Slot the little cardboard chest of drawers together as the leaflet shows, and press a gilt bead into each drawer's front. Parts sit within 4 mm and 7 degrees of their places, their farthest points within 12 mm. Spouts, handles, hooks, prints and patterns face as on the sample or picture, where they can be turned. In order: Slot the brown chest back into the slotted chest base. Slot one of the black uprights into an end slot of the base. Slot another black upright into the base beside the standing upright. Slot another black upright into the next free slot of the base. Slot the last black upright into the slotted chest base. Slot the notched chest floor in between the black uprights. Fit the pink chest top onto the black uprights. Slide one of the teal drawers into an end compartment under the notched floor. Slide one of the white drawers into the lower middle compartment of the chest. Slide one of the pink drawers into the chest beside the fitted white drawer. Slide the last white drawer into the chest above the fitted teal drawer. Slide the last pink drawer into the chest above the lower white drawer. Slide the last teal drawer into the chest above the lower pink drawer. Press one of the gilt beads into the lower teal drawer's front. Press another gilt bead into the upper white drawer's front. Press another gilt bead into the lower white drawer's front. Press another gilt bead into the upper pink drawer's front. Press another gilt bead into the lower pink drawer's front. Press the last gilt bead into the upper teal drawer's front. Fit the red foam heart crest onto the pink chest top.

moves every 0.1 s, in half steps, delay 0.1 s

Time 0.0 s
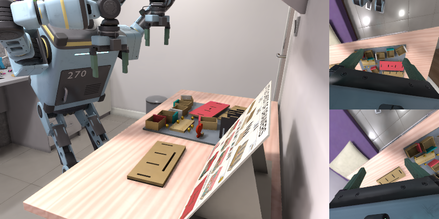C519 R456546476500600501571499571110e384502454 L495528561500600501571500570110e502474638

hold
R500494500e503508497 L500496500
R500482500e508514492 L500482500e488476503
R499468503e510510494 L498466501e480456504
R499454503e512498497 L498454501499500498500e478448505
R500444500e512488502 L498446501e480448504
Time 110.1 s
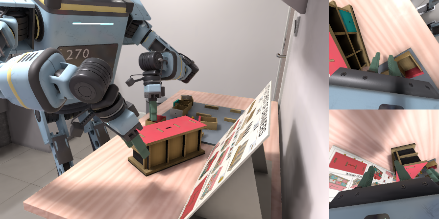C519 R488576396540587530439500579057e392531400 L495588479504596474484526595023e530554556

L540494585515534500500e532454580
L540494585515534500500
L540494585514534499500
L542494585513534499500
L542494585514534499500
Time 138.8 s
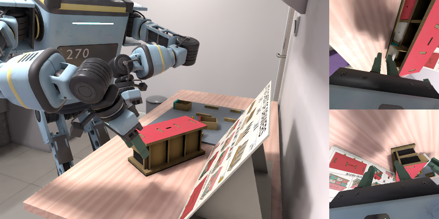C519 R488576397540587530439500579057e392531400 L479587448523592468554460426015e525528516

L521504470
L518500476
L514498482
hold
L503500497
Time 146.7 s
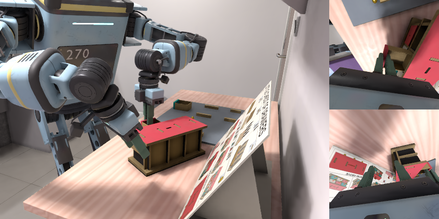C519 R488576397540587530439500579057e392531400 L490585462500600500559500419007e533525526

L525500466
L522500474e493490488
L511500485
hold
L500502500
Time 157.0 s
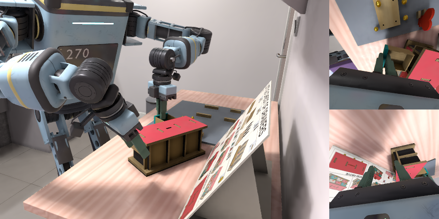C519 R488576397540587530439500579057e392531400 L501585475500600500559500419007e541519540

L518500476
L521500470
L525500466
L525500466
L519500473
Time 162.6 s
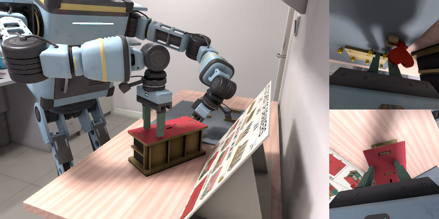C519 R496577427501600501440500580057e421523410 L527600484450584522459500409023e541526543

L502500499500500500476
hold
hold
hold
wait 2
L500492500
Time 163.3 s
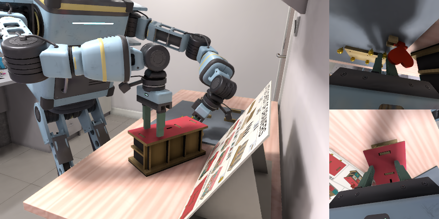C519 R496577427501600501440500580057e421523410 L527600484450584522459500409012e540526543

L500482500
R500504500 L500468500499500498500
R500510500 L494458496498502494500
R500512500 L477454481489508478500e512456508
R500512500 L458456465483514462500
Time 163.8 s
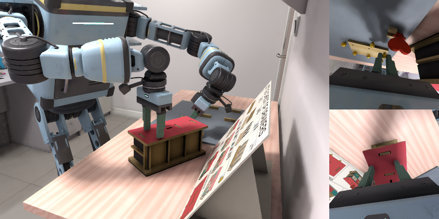C519 R496579427501600501440500580057e421524410 L526592484454586521458500409012e542523545

L446472455474518450500
L442494450471520447500
L440508446468522446500
L439512444464522447500
L438510445463522450500
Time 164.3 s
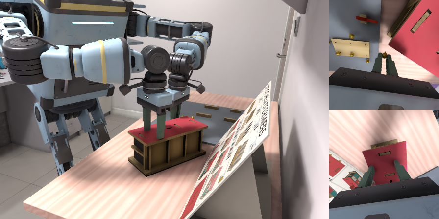C519 R496579427501600501440500580057e421524410 L511589471501600500442501418012e542513540

L437508443461520451500
L438508441458520452500
L436506441456522453500e452520422
L434506442454522454500
L434508442453520458500
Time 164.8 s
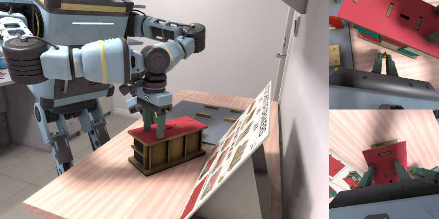C519 R496579427501600501440500580057e421524410 L494591456539583460427501431012e533515522

L440518446456518464500
L452530454463516472500
L478534466478510483500
L503528475491504495500
L510516487
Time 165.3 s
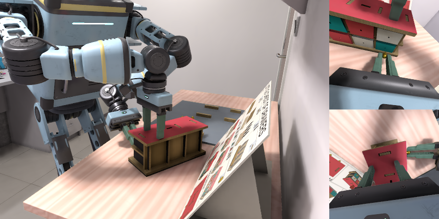C519 R496579427501600501440500580057e421524410 L482597444549555432419500441012e517528507

hold
L502502499
hold
hold
L507500495
L513500489
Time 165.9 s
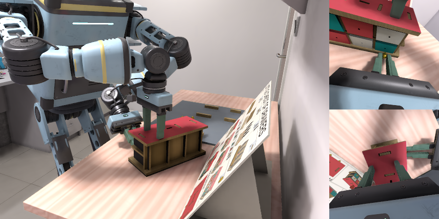C519 R496579427501600501440500580057e421524410 L483599443549555432419499441012e517529508

L514500486
L510500487
L507500491
hold
hold
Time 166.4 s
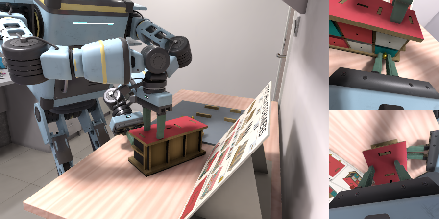C519 R496579427501600501440500580057e421524410 L485599440549555432419499441012e517528508

hold
R500512500 L501500497
R500518500 L504500494
R497522503501502502500 L508500488
R494528507503502503500 L513500484
R491530510506500504500 L520500479
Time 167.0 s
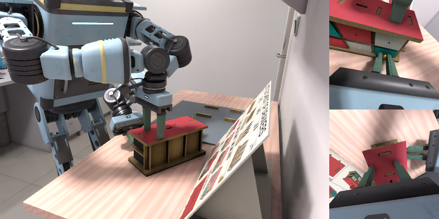C519 R496579427501600501441500580057e421524410 L486599440548555432419499442012e517528508

R488532513507500506500 L524498473
R489532515 L524498473
L522498479
R493530509507500506500 L518498485
R495528504504500505500 L512498493
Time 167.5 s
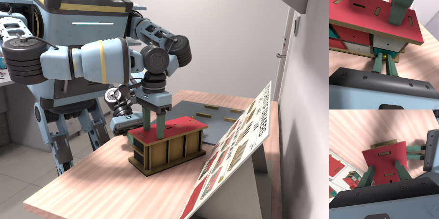C519 R496579427501600501441500581058e421524410 L486599439548557433419499442012e517528508

R498522501501500504500 L506498500e497496497
R501518497501500502500 L500500506
R501512497 L495502510
R501508497500500500500 L492504512
hold
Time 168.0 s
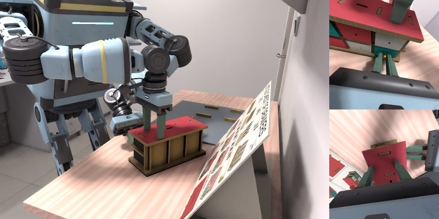C519 R496579427500600501441500581058e421524410 L486599440549555432419499441012e517528508

hold
hold
L506498493
L510496487500500500510
L508498488
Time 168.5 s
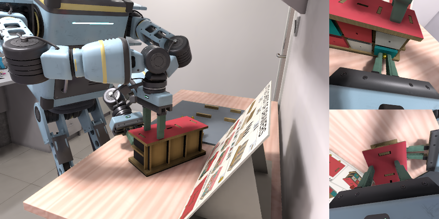C519 R496579427500600501441500581058e421524410 L486599440549555432419499441012e517528508

hold
hold
L499500503
L488502518
L476498533
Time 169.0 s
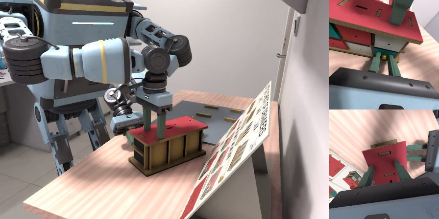C519 R496579427500600501441500581058e421524410 L486598440549555432419499441022e517527508

L467476543
L469448542
L481418527
L496404512503500501500e522438500
L518418519514500509500
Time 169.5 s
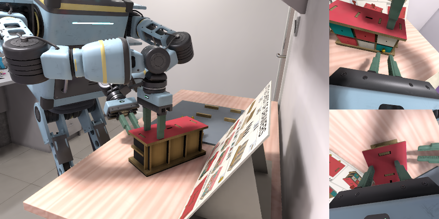C519 R496579427501600501441500581058e421524410 L479585449549555432419499442022e519524508

L534448536530500521500
L549490558542498531500
L557522574551500538500
L560534582557500540500
L559534584557500542500
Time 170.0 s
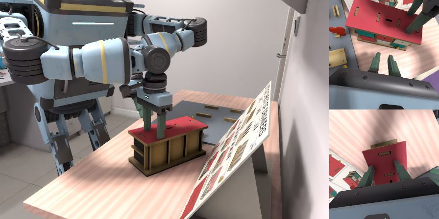C519 R496579427500600501441500581058e421524410 L490579463531585457419500442022e534510523

L559532584557498542500
L558530587557498542500
L558528587557500542500
L557526585558500544500
L555522586557500542500
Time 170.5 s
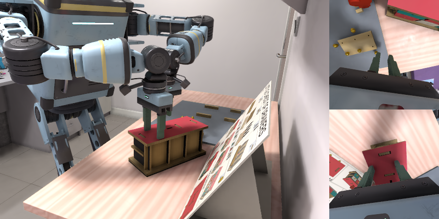C519 R496579427501600501441500580058e421524410 L506587486495600507419500441022e544507545

L551518581554500539500e502522510
L541512561542500531500e498518501
L527508541528502523500e497516499
L514504520515502511500
hold
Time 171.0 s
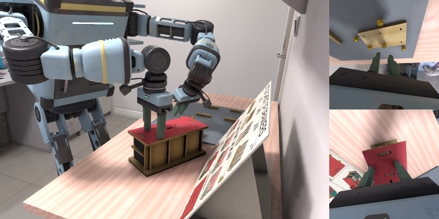C519 R496579427500600501441500580058e421524410 L517590503468584543419499441022e545512549

hold
hold
L502518499
L502534499
L502540499
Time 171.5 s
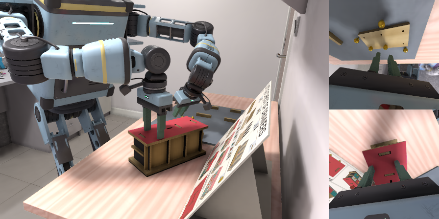C519 R496579427501600501441500580058e421524410 L518593503468584544419500442022e544513548

L502536499
L502522499
hold
hold
L500500500500500500478
hold
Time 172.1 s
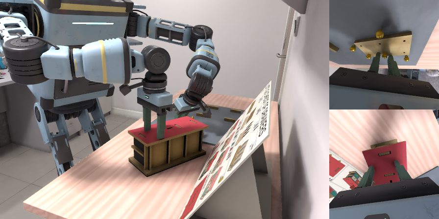C519 R496579427501600501441500580058e421524410 L518599503468584544419500442022e544518547

hold
hold
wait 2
L500492500
L499482498
R499508498 L500468496497500499500
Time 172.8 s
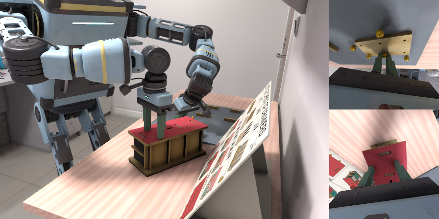C519 R496579427501600501441500580058e421524410 L518598503468584544419500442012e544517547

L496458491494500496500e506468509
R501508497 L478456466478500483500e507458506
L458458437460500470500e505456502
L445460421449500464500e501460491
L445460414446500461500e496462478
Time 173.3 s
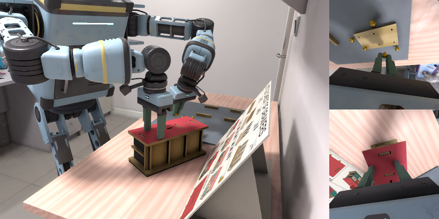C519 R496579427500600501441499580058e421524410 L513588496479593530419501442012e545509549

L444462412446500461500e489468461
L444462412443500460500
L443460415443500460500
L443456415443500460500
L444454412443500460500
